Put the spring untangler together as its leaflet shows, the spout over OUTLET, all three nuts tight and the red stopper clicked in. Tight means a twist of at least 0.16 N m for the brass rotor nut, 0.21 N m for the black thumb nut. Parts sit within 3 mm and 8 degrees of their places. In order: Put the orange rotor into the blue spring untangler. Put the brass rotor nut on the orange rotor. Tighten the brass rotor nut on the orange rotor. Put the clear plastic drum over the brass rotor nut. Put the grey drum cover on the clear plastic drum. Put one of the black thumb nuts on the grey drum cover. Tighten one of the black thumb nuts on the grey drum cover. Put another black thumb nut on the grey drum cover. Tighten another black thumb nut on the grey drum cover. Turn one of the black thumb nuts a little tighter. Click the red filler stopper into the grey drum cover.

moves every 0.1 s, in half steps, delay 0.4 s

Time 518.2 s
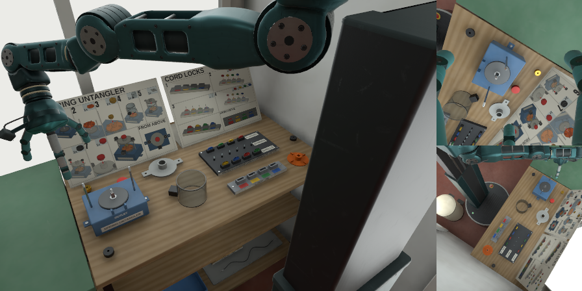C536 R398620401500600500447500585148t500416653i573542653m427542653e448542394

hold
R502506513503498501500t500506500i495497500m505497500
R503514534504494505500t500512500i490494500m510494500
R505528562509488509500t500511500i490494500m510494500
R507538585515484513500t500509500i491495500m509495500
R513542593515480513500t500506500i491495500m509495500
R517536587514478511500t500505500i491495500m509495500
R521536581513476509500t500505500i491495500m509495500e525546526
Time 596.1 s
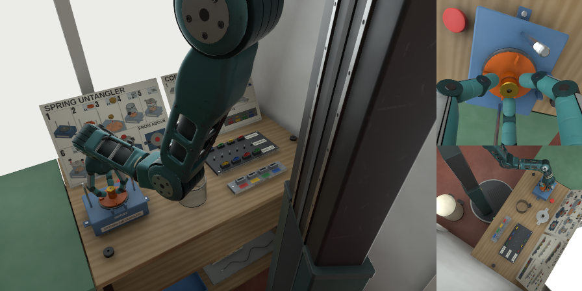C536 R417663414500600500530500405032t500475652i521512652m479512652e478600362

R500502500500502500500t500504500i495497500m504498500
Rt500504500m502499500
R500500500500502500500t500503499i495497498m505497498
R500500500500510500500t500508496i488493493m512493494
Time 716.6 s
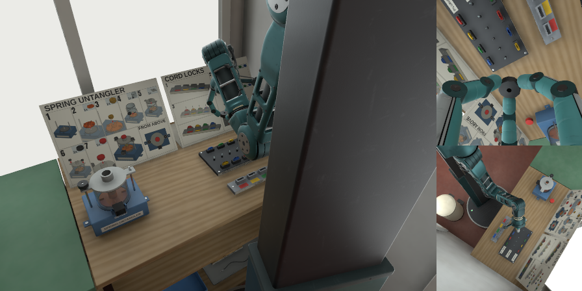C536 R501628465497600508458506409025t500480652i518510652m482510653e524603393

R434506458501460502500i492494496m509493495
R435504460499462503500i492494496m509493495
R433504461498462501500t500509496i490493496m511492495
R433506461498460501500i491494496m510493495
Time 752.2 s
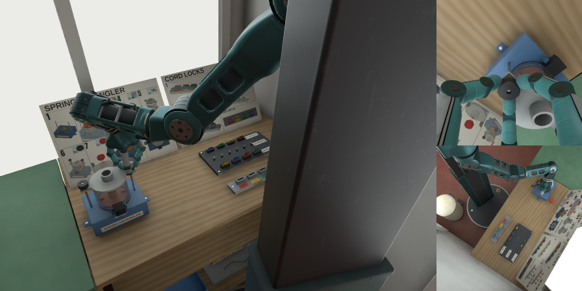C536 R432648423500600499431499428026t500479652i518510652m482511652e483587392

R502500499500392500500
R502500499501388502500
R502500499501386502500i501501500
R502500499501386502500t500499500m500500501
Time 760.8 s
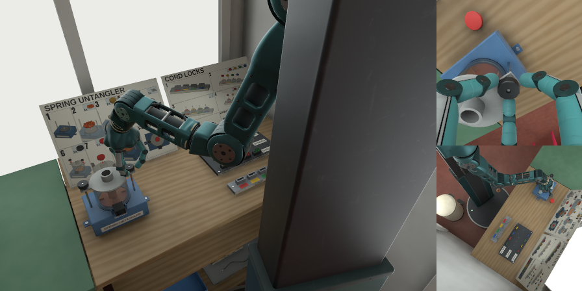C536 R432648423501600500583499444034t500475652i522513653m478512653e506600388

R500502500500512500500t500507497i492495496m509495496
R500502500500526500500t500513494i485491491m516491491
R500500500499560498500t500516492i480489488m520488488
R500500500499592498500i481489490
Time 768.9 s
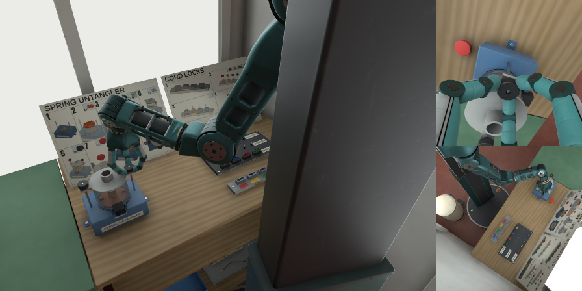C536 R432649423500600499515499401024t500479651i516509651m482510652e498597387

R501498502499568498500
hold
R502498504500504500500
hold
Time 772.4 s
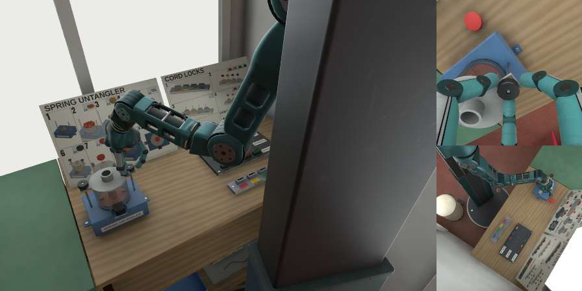C536 R432649423501600500583499444030t500477652i520512652m480512652e506600388

R500500500500526500500t500511496i490494495m512493495
R500500500499558498500i490494494m512493495
R499500498499592498500t500511496i489493494m513492494
R500500500500610500500t500512495i487493493m515492493
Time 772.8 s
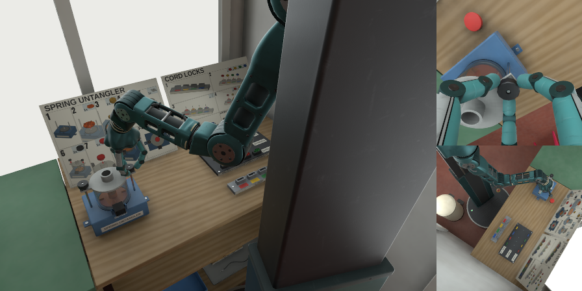C536 R432649423501600500581499442029t500477653i518510653m479512653e506600388

R500500500501612502500t500514494i486492492m516491492
R498500501500612500500t500515494i484491491m518490491
R498500501500614500500t500515493i483490490m519489490
R498500501502614499500
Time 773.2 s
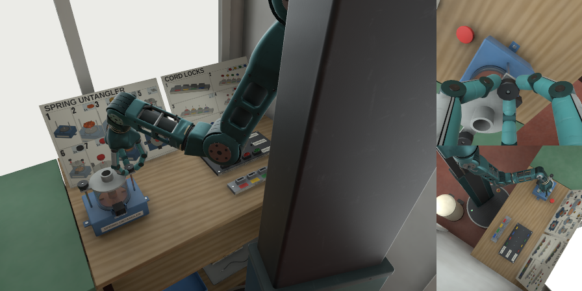C536 R432649423501600499544498410024t500479652i516509652m481511652e500598387

R499500503501606497500
R499498503499568498500
hold
R502498504498506501500
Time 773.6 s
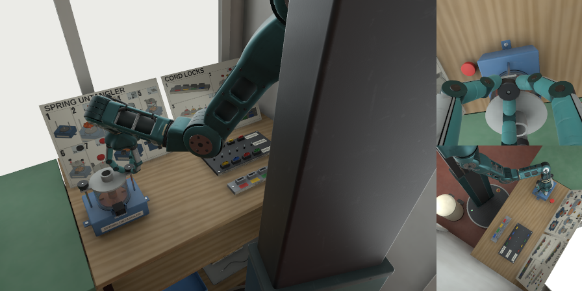C536 R432649423499600499465499406024t500480652i516509652m482511652e488591389

hold
hold
R501500502500500500500
hold
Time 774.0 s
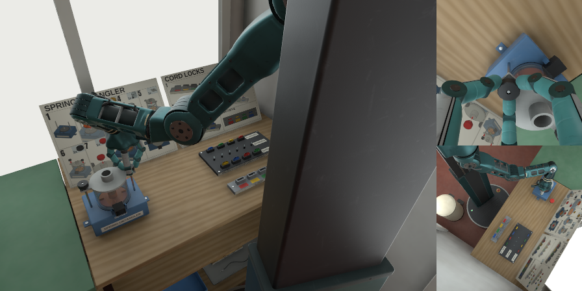C536 R432649423500600500431500428024t500480652i516509652m482511652e483587392

hold
Rm520490489
Rt500513494i485492492m517492491
R501500502498498501500t500505498i494496497m507496497
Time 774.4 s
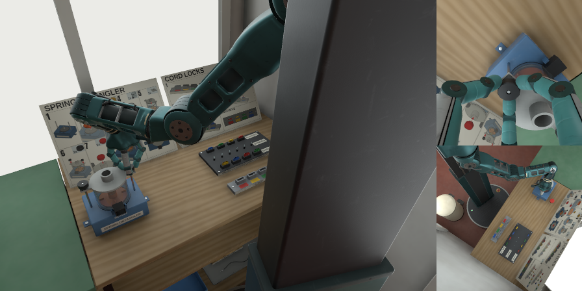C536 R432649423500600500430500429024t500480652i516509652m482511652e483587392

R500500504498496501500t500499500i501500500m499500500
R500500504498486501500t500499500
R501500502500474500500t500498500i501501500m499501500
R500500500500446500500t500498500m498501500
R500500500498414501500t500498500i500500499
R500500500498396501500i500500499
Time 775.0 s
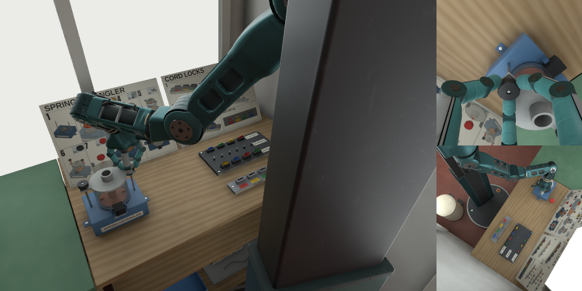C536 R432649423500600499431500427027t500479652i518511652m481511652e483587392

R502500499500392500500
R502500499501390502500
R500500500501390502500t500499500i501501500
R501500502501392502500
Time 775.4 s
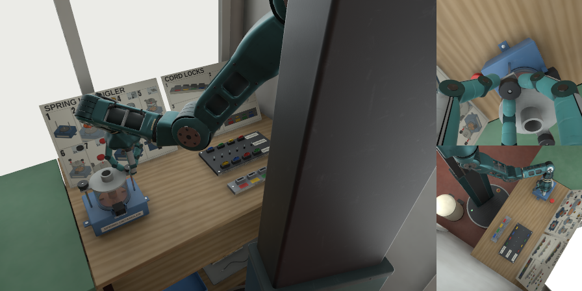C536 R432649423500600498471499404030t500477652i519511652m479512652e492593389

R501502502500394500500t500499500i502501501
R501500502501426502500t500499500
R500500500501470502500
hold
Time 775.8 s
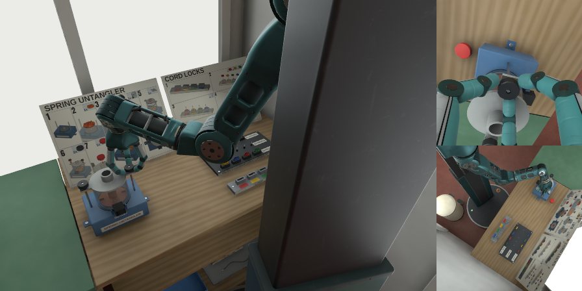C536 R432649423501600499548499412032t500476652i520512652m478512652e503599387

hold
hold
hold
Rt500504500i496498500m503498500
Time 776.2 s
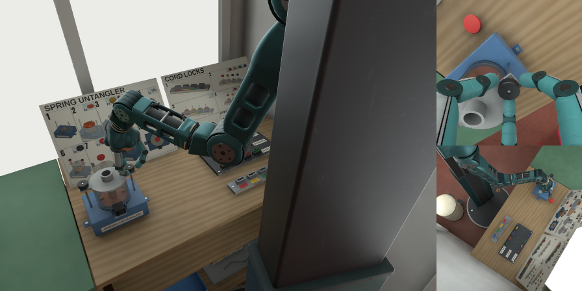C536 R432649423501600500580500440033t500475652i521512652m479512652e506600388

Rt500505500m504498500
R500500500500502500500i496497500
R500500500500504500500t500499500i496497500m499500500
R500500500500512500500t500503498i496498498m504498498
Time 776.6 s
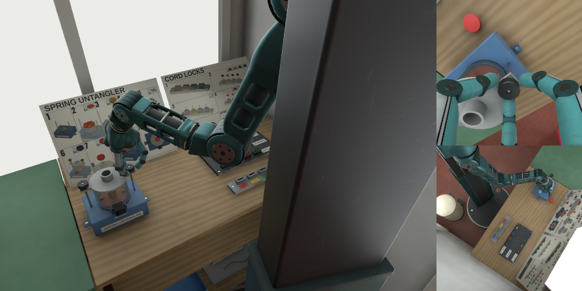C536 R432649423501600500580499439032t500476652i521512652m479512652e506600388

R500502500500524500500t500510496i490494495m511493495
R500502500500558500500t500513495i487493493m515491493
R500500500500590500500t500511496
R500500500500606500500t500511495i487493493m514492493
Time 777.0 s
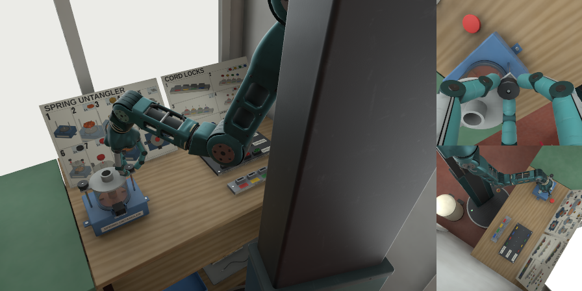C536 R432649423501600500577499436028t500477653i518510653m480512653e506600388

R500500500500610500500t500513495i486492492m516491492
R500500500500610500500i485491492m516490492
R498500501500610500500t500514494i484491491m517490491
R498500501500610500500m517489491
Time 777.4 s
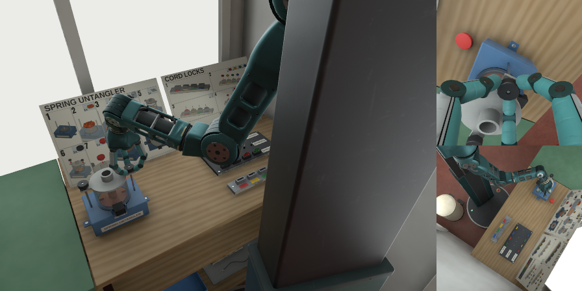C536 R432649423500600499532499405024t500479652i517510652m482511652e500598387

R499500503499602498500t500514493i483490490m518489490
R499498503499564498500m518489490
R501498502499526498500m518489490
hold
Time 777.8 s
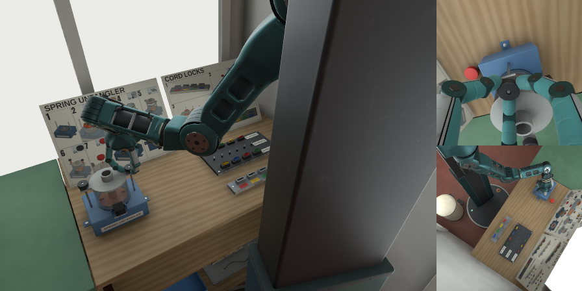C536 R432649423499600499454499411024t500480652i516509652m482511652e488591390

hold
Rt500510495i487492493m514492493
R501500502500496500500t500503499i495497498m505497498
R501500502501486502500t500499500i501500500m499500500
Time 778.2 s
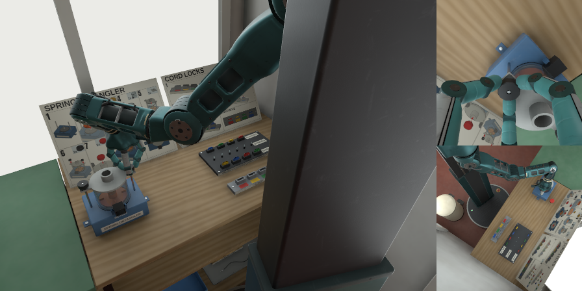C536 R432649423500600500431500428024t500480652i517510652m482510652e483587392

R501500502499472503500t500499500
R501500502498444501500t500498500i501501500m499501500
R501500502500418500500t500498500i501501500m498501500
R500500500500404500500t500498500
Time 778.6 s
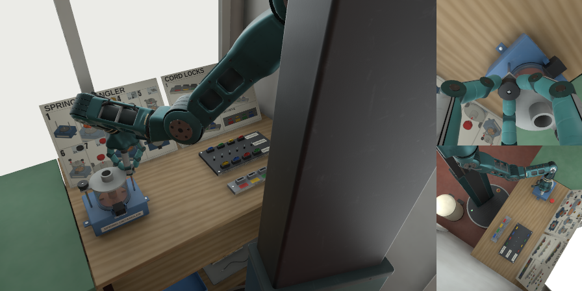C536 R432649423500600500434500425026t500479652i518510652m481511652e484588391

R499500498500402500500i501500499
R502500499500402500500
R502500499501402502500
R501500502501402502500t500499500i502501500
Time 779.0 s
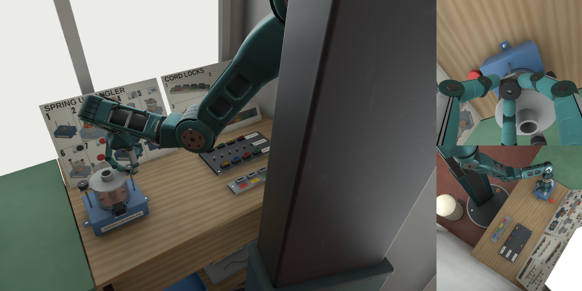C536 R432649423500600499480499402030t500477652i520511653m479512652e492593389

R501500502501408502500
R501500502501442502500t500499500i502501501
R501500502500478500500t500499500
R500500500
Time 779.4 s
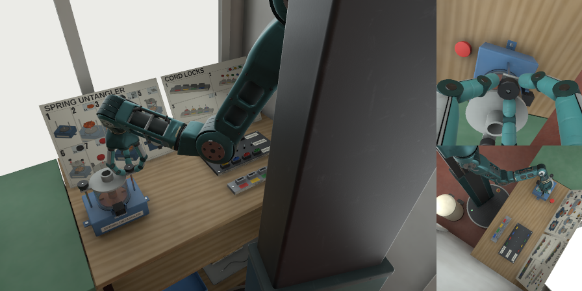C536 R432649423501600499549499413032t500476652i520512652m478512652e502599387

Rm499500500
hold
hold
Rt500504500i495497500m504498500
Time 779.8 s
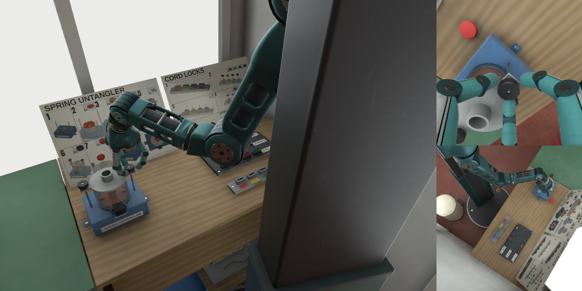C536 R432649423501600500570499429034t500475652i522513653m478512652e505599388

hold
R500500500500502500500t500504500
Rt500504500i495497500m499500500
Rt500499500i495497500
Rt500504498i493496497m507496497
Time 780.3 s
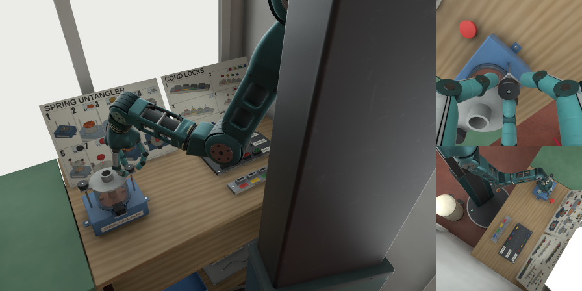C536 R432649423501600499570499429031t500476652i520512653m479512652e505600388

Rt500513494i484491490m518490491
R500500500500506500500t500517492i480488486m522487488
R500500500500526500500m520488489
R500500500500548500500i481489488
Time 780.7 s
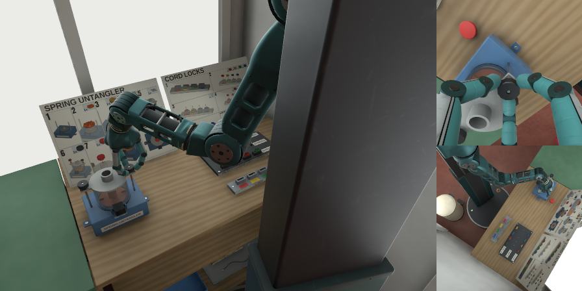C536 R432649423501600500569499428027t500478652i517510653m480512652e505599388

R500500500500558500500t500517492i480488487m521488488
R500500500500562500500t500519491i477487485m523486486
R498498501500562500500t500521489i475485482m526485483
R498498501502562499500t500522488i474484481m527484482
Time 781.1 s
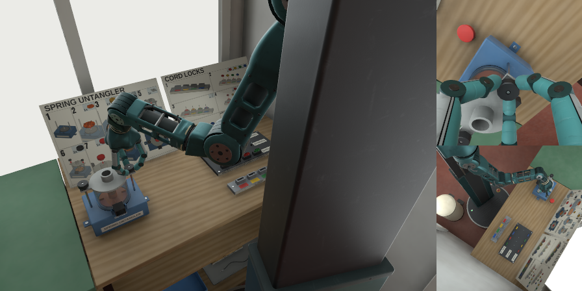C536 R432649423501600499556499417023t500480652i516509652m482511652e503599387

R498498501500562500500m527484482
R498498501500562500500
R498498501500562500500
R498498501500558500500
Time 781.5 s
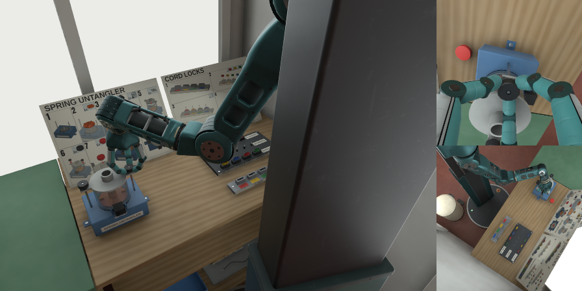C536 R432649423500600499515499401023t500480651i516509652m482510652e498597387

R499498503500538500500
hold
R499498503
hold
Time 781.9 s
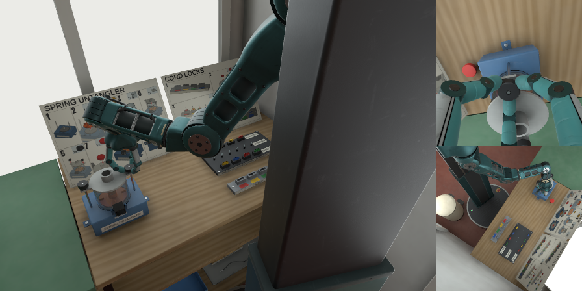C536 R432649423500600499472499404023t500480651i516509652m482510652e491593389

Rt500516492i479487487m521487488
Rt500506498i493495497m508495497
Rt500499500i501500500m499500500
R499500503500500500500t500499500
R499500503500496500500t500498499i501501499m499501499
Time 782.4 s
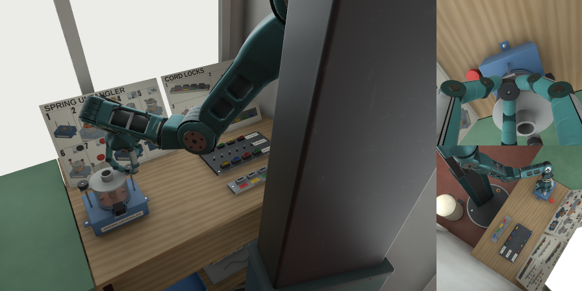C536 R432649423500600499466499406024t500480652i517510652m481511652e490592389

R500500500500486500500t500498499i501500499m498501499
R500500500500476500500t500498500
R500500500500458500500t500499500m499501500
R502500499500442500500m500500501
R502500499500434500500
R501500502500438500500
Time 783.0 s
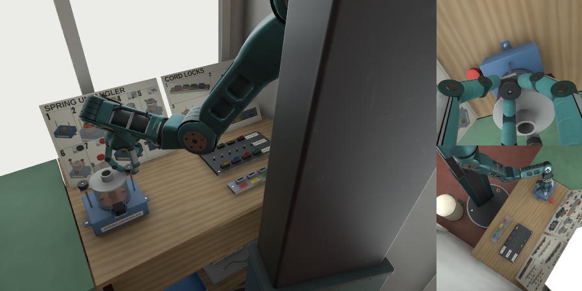C536 R432649423500600500473499404030t500477651i519511652m479512651e491593389

R500500500500460500500t500499501i502501500
R500500500i503502500
Rt500498501m499500500
hold
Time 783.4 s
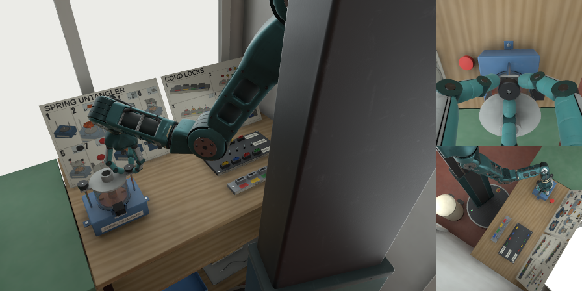C536 R432649423501600499514499401030t500477651i519511652m479512652e498597387

hold
hold
hold
R499500498
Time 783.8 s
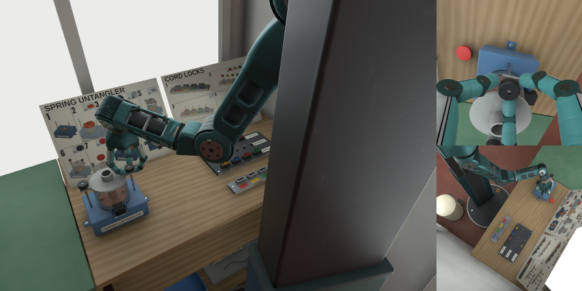C536 R432649423501600499526499403033t500475652i522513652m479512652e499597387

hold
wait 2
Rt500504500i497498500m504498500
hold
Rt500504500
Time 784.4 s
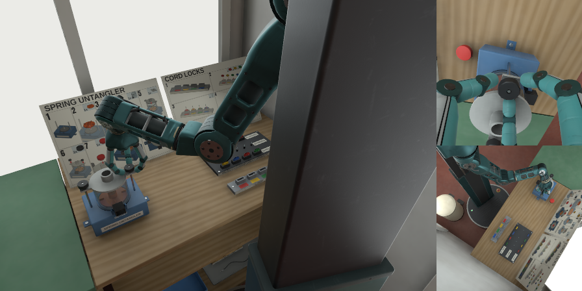C536 R432649423500600499525499403034t500475652i522513652m478513652e499597387

R500500500500502500500t500504500i497498500m504498500
Rt500499500i497498501m499500500
Rt500499500
Rt500509496i491495495m511494495
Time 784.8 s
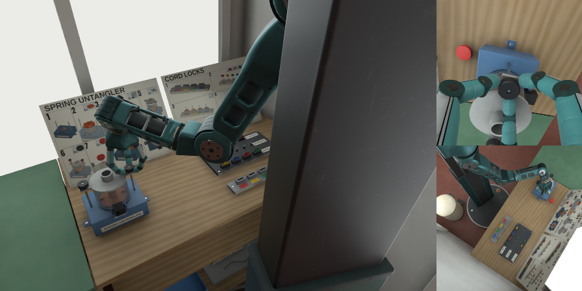C536 R432649423500600499525499403028t500478652i520511652m481511652e499597387

R500500500500506500500t500518492i481489488m521488488
R500500500500530500500t500518492i481489488m522488488
R500500500500554500500
R500498500500568500500t500518491i479488487m523487486
R500498500500566500500t500521490i477486485m525485484
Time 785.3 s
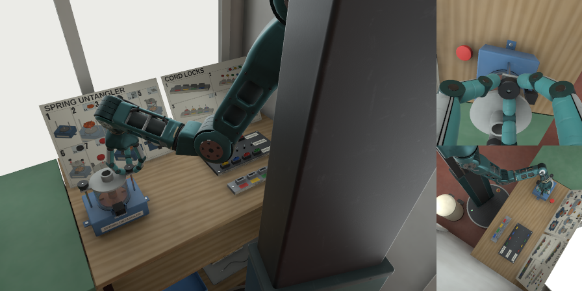C536 R432649423500600499524499403025t500479652i517510652m482510652e498597387

R500498500500544500500t500523488i474485483m528484482
hold
hold
hold
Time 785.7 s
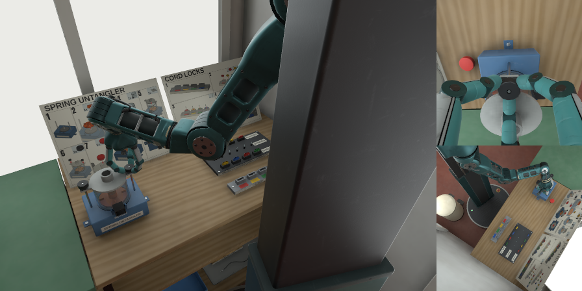C536 R432649423500600499486499401023t500480652i517510651m483510652e492594388

hold
hold
hold
hold
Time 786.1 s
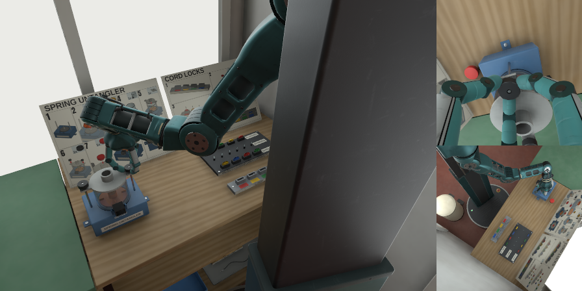C536 R432649423500600499475499403023t500480652i517510651m483510652e491593388

Rt500512495i486492493m515492493
R500496500t500499500i499500500m501500500
Ri501500500m499500500
Rt500499500i501501500m499501500
Rt500499499i501501499m499501499
Rt500498499i502501499m498501499
Rt500497499i502501499m497502499
Rm498501500
Rt500498501i502501501m498501501
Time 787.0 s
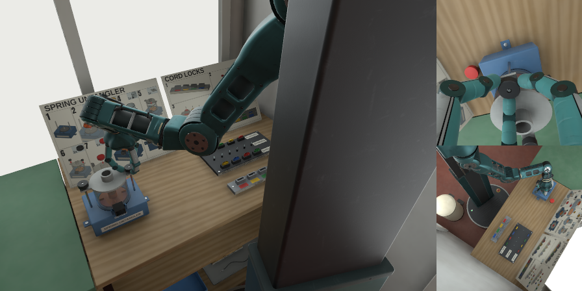C536 R432648423500600499474499404029t500477652i520511652m480511652e491593389

hold
Rt500499501
Rm499500500
R500490500i501500500
R499470498
R494456496500496500500
R487450491500490500500
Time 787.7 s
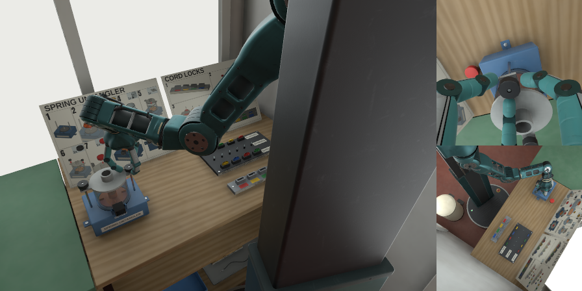C536 R432648423500600499473499404036t500474652i522513652m477513653e491593389

R478456486500480500500
R472468482500472500500
R468480480499466498500
R468488480500464500500
